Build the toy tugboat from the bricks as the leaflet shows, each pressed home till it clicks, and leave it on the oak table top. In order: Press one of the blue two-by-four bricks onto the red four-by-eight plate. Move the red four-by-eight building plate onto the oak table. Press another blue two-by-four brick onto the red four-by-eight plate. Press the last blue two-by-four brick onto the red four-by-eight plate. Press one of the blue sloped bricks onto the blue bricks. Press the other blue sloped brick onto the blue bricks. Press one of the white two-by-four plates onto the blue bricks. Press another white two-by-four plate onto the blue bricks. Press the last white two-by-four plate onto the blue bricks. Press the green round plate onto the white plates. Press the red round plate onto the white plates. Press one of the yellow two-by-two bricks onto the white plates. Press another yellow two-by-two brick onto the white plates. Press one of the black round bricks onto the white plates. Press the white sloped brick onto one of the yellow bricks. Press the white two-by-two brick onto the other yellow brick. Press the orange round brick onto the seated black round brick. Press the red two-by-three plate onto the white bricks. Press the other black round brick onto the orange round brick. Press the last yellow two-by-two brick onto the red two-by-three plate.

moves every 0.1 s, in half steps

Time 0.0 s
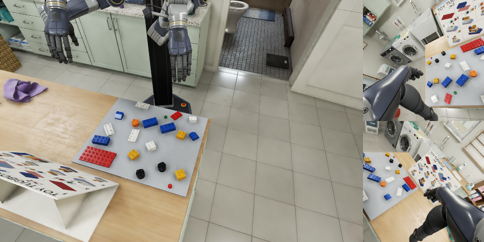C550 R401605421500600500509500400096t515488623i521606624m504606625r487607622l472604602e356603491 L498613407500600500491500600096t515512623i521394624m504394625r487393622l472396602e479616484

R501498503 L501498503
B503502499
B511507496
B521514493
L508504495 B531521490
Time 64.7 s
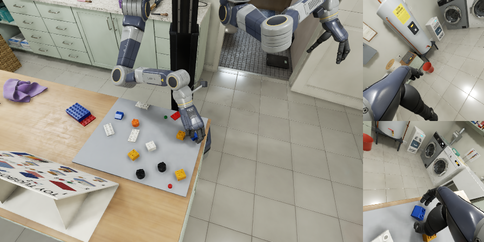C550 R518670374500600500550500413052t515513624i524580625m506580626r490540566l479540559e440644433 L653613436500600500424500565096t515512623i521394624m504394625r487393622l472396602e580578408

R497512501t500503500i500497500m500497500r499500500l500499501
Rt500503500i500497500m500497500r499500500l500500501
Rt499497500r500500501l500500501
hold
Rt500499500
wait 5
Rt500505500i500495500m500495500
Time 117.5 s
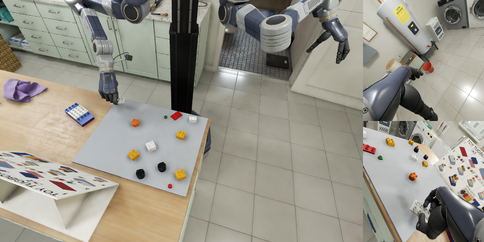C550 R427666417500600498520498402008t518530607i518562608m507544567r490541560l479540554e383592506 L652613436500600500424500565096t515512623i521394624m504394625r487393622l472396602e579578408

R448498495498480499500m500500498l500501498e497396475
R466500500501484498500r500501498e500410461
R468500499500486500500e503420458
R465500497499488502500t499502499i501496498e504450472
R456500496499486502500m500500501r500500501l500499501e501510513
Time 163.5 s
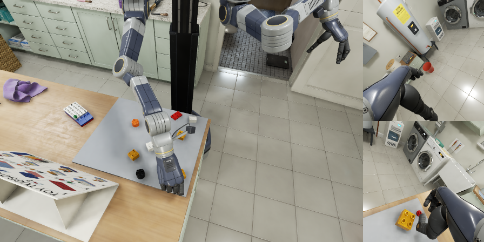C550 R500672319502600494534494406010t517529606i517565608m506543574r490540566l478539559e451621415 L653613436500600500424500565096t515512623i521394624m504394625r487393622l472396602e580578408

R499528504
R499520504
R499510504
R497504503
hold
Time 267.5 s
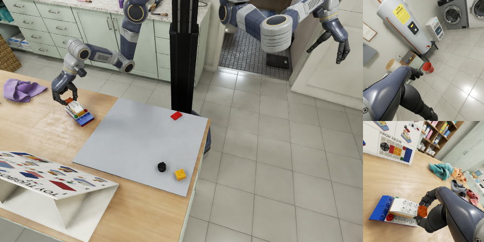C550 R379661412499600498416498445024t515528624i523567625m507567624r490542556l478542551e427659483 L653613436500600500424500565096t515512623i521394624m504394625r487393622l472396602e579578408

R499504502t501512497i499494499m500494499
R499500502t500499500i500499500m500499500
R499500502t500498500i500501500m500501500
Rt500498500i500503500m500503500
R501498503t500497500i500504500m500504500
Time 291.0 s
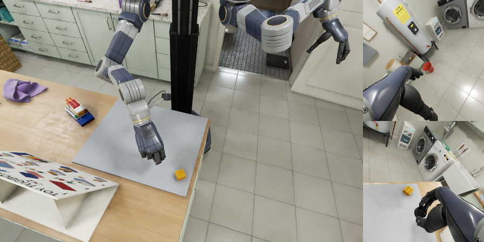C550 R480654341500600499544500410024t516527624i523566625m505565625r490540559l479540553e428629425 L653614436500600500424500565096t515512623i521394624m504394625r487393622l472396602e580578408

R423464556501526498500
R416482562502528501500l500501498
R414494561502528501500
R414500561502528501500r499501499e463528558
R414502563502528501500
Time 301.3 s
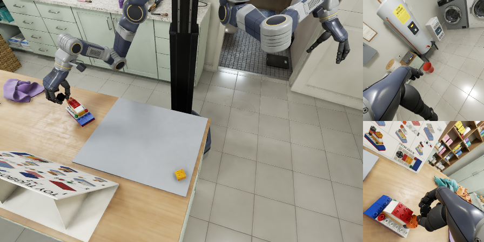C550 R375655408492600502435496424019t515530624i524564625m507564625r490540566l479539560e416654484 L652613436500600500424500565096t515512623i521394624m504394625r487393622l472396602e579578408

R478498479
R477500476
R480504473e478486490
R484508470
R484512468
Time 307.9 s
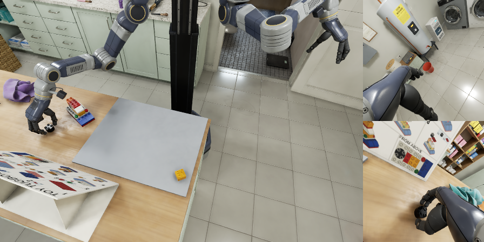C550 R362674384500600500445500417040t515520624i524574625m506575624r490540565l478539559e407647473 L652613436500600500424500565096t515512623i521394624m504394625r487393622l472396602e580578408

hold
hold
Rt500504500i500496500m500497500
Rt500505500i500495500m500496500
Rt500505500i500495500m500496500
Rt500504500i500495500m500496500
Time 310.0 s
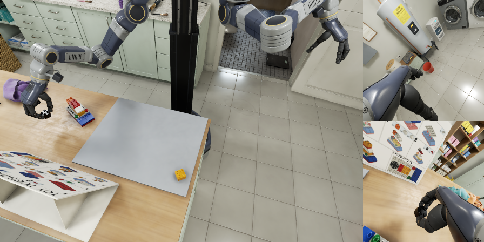C550 R366654390499600500438500422024t515526624i524566625m506566625r490540558l479539553e403643473 L652613436500600500424500565096t515512623i521394624m504394625r487393622l472396602e580578408

R545462573501530498500t502523492i498487496m500490496
R548484581500532500500t502524492r499501499l500501499
R547496578500530500500l500501499
R543500568501528498500t503523493r500501499
R532506551503520499500e527520519
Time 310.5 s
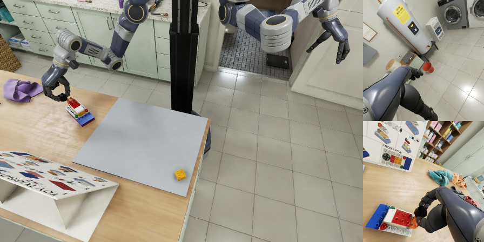C550 R377651409499600499419499442024t514527624i524565625m506566625r490542557l478541551e413652480 L652613436500600500424500565096t515512623i521394624m504394625r487393622l472396602e579578408

R521510534503514499500
R510508519i498487496r499501499l500501500
hold
hold
hold
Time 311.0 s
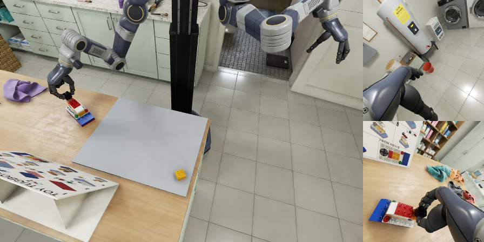C550 R379652412500600500416500445024t514527624i524565625m506566625r489543556l478542551e416654482 L652613436500600500424500565096t515512623i521394624m504394625r487393622l472396602e579578408

R500502504496506499500
R500506506493510497500
R500506504494508500500
R499506502
R500508500
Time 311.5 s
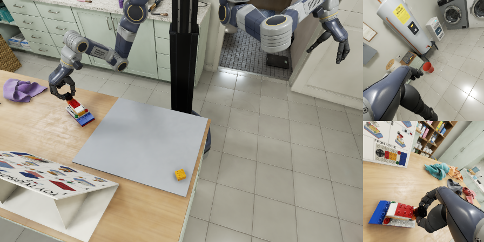C550 R379654413500600496413499450024t514527624i524565625m506566625r489543556l478542551e419655483 L652613436500600500424500565096t515512623i521394624m504394625r487393622l472396602e579578408

R502508501
hold
R501502503
R499502502
R499502502
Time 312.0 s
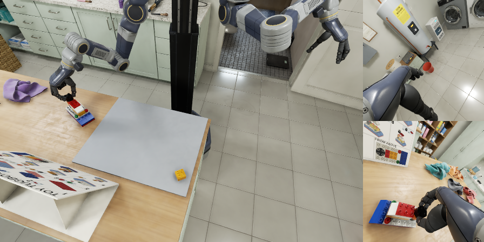C550 R380655413500600497413499450024t514527624i524565625m506566625r489543556l478542551e420656483 L652613436500600500424500565096t515512623i521394624m504394625r487393622l472396602e579578408

R500504500
R502504501
R501506503
hold
hold
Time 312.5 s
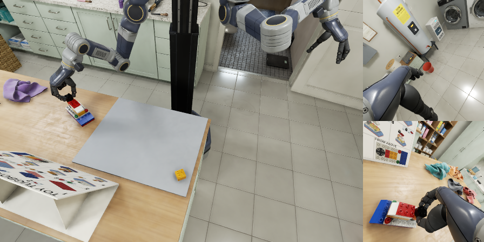C550 R380655413500600496413498450024t514527624i524565625m506566625r489543556l478542551e421656483 L653613436500600500424500565096t515512623i521394624m504394625r487393622l472396602e579578408

R500512500
R500520500
R501524503t504524492i498486495m499491497r500501500
R502524501
R500526500t503523492i498488496
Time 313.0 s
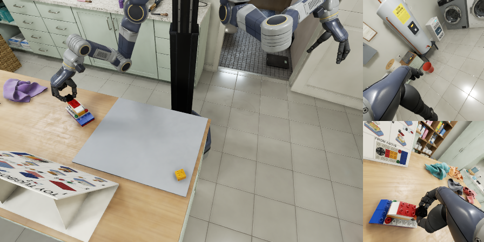C550 R380657413499600495413497450024t514527624i524565625m505566624r490543556l478542551e423657484 L653614436500600499424500565096t515512623i521394624m504394625r487393622l472396602e579578408

R500524500
R499516502
R499508502
R500508500
hold
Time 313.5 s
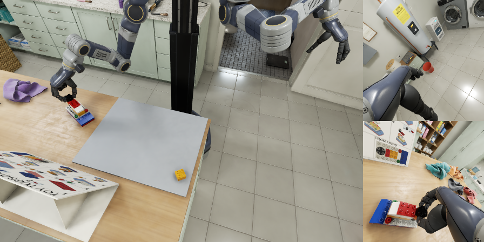C550 R380657413500600496413498450024t514527624i524566625m505566624r490543556l478542551e422657484 L653614436500600500424500565096t515512623i521394624m504394625r487393622l472396602e579578408

R499508502
hold
Rt502518496i499491498m500492498
R499504502t501506499i500497499m500497499
R499500502t500499500i500501500m500501500
Rt500498500i500502500m500502500
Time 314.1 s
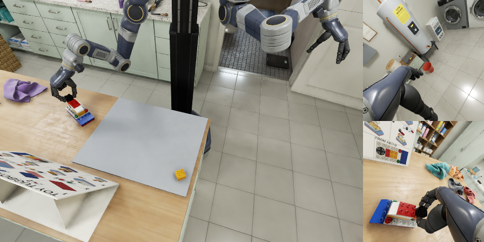C550 R380656413500600496414498450027t514525624i524567625m505567625r490543556l478542551e422657483 L652613436500600500424500565096t515512623i521394624m504394625r487393622l472396602e579578408

Rt500497500i500503500m500503500
R501498503t500497500i500504500m500504500
R501492503t501493500i500508500m500508500r500498503l501498502
R499470502m501507500r500499503l500499502
R505452498500498500500i500505500r500498507l501498505e456476487
R535460477500488500500r500500504l500500504e462478481
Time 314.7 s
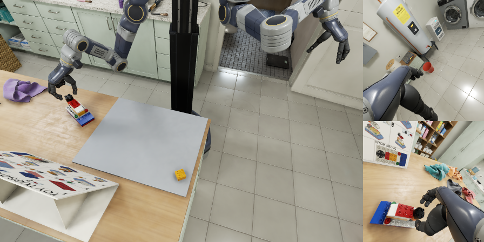C550 R380651412500600497414498449043t515518624i524576625m506576625r490541560l478540554e417654482 L652613436500600500424500565096t515512623i521394624m504394625r487393622l472396602e580578408

R566476457501478498500r500500504l500499502
R584490444501472498500r500500502l500500502
R589496440500470500500r500500502
R589498440500470500500r500500502
R589500440500470500500l501500502e492488460
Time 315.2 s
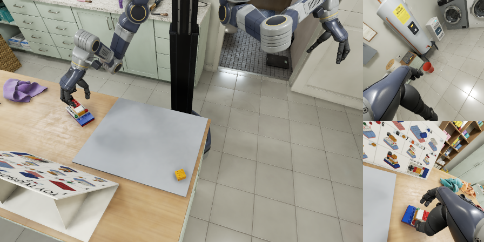C550 R402648397501600498429499429045t515517624i524577625m506576625r490541565l478540558e414652472 L652613436500600500424500565096t515512623i521394624m504394625r487393622l472396602e579578408

R589500440500470500500r500499501
R589500442500470500500
R591500443500470500500
R589498440500470500500
R589498440498470499500e501476442
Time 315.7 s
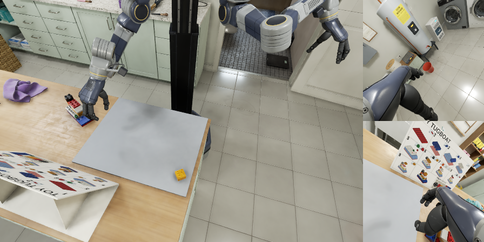C550 R427648381501600499452500412045t515517624i524577625m506576625r490540566l479540559e414647458 L652613436500600500424500565096t515512623i521394624m504394625r487393622l472396602e580578408

R589500442498470499500e504474444
R589500442500470500500e511474442
R589498440500470500500e517474440
R589498440498470499500e521474440
R589498440498470499500e525472441
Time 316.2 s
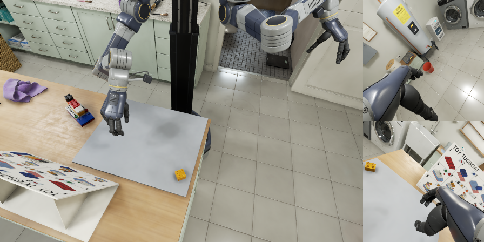C550 R453648364501600500479500402045t515517624i524577625m506576625r490540566l479540559e417640441 L652613436500600500424500565096t515512623i521394624m504394625r487393622l472396602e580578408

R587498441500470500500e530468443
R587498441500470500500e534468445
R587498441498470499500e540468447
R588500439498470499500e543466448
R588500439498470499500e549462450
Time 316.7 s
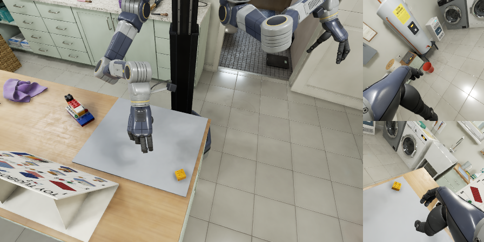C550 R478648347500600501508501400045t515517624i524577625m506576625r490540566l479540559e428630426 L653613436500600500424500565096t515512623i521394624m504394625r487393622l472396602e580578408

R587504441498470499500e554462454
R584514442498472499500
R579530445498472499500
R562548455496478499500
R542562469496484499500
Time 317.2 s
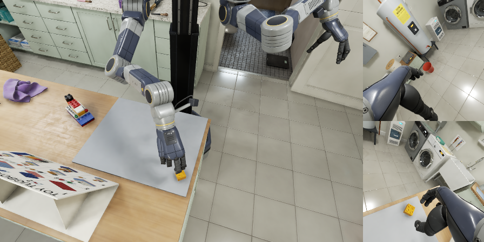C550 R501654332500600501534501406045t515517624i524577625m506577625r490540566l479540559e444622416 L653614436500600500424500565096t515512623i521394624m504394625r487393622l472396602e580578408

R521564484498492499500
R504552495
R496530500
hold
hold
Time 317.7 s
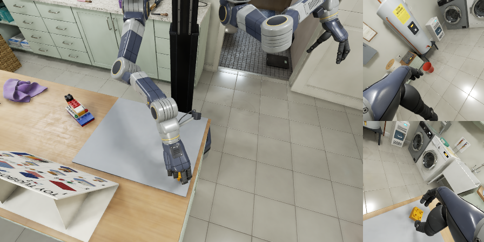C550 R504665329500600500537500407045t515517624i524577625m506577625r490540566l479540559e448624417 L653613436500600500424500565096t515512623i521394624m504394625r487393622l472396602e580578408

hold
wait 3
R497498503
R497498503500498500500
hold
R497498503
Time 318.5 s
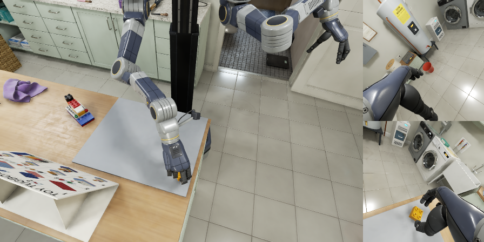C550 R504665329500600500538500407045t515517624i524577625m506577625r490540566l479540559e448624417 L653613436500600500424500565096t515512623i521394624m504394625r487393622l472396602e580578408

hold
R499506504
R499516504
R499522504
R499522502
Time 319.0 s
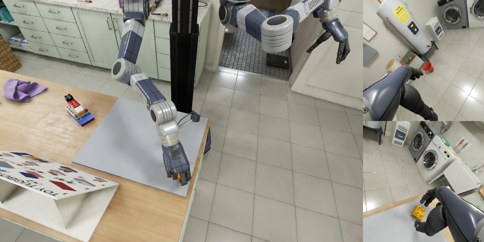C550 R504669330500600500538500407045t515517624i524577625m506577625r490540566l479540559e448625417 L653613436500600500424500565096t515512623i521394624m504394625r487393622l472396602e580578408

R499518502
R499512504
hold
R497500501
hold
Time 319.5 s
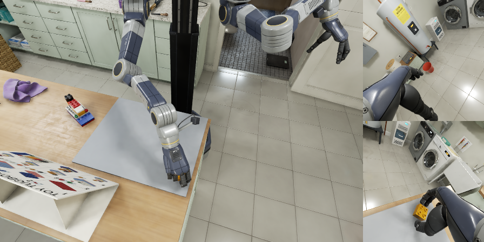C550 R504672330500600500538500407045t515517624i524577625m506577625r490540566l479540559e449626418 L653613436500600500424500565096t515512623i521394624m504394625r487393622l472396602e580578408

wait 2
Rt500505500i500496500m500496500
hold
Ri500495500m500496500
Rt500503500i500496500m500496500
Rt500503500i500496500m500496500
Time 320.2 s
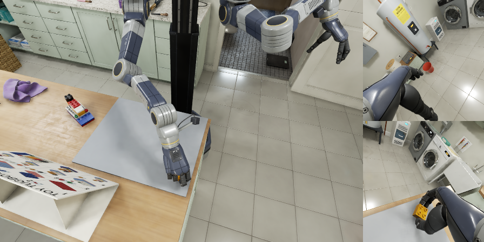C550 R504672330500600500538500407033t515522624i524571625m506571625r490540566l479540559e449626418 L653613436500600500424500565096t515512623i521394624m504394625r487393622l472396602e580578408

Ri500496500m500496500
Rt500503500i500496500m500496500
Rt500500501i500496500m500496500
Ri499500500m500501500
Rt501510498i499497499m500497499r500500499l500500499
Rt502520494i499493498m500494497r500500497l500500497
Rt502524492i499489497m500489496
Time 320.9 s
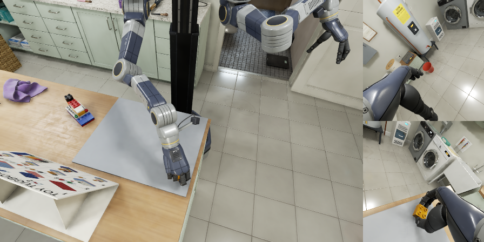C550 R504672330500600500538500407027t515525624i524568625m506568625r490540565l479540558e449626418 L653613436500600500424500565096t515512623i521394624m504394625r487393622l472396602e580578408

R497484503r500500497l501501497
R496460505i498487497m499488496r500500497l501501498e490484492
R488436510500504500500l501501498
R473420520500508500500r500500497l500500498
R454420531500512500500
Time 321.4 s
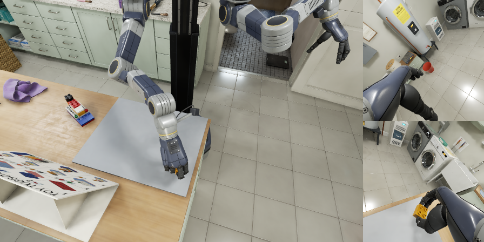C550 R501659331500600500535500406026t515526624i523567625m506567625r490540560l479541554e444624417 L653614436500600500424500565096t515512623i521394624m504394625r487393622l472396602e580578408

R433436545500518500500t502523493r500501497l500500498
R419454555500522500500
R411470558501524498500e438522534
R408484561503526499500i499488496r500501498l500501499
R407494563502526501500
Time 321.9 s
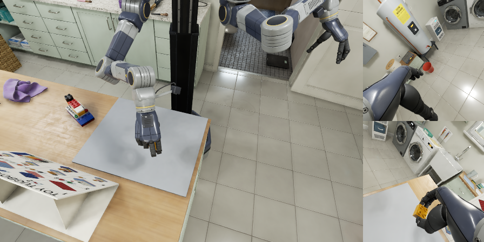C550 R479648345501600499515499401026t515526624i523567625m506567625r490541557l478541552e428630425 L653613436500600500424500565096t515512623i521394624m504394625r487393622l472396602e580578408

R410500562502526501500
R410502562502526501500r500502499l500500499
R407500563502524501500e461528556
R407500563502524501500e463524557
R408502561502526501500e471524558
